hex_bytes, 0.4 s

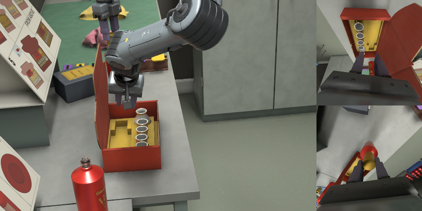R -210 662 1752, 5 100 -5, 64 1 77, 35. L -142 733 1378, -10 85 51, -98 -17 8, 32. Base. Camera 954, -3 48 88, 100 7 0

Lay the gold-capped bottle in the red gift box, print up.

3545596E3975527B54BBEA5A99D4F68B669F6E6A8B800800800
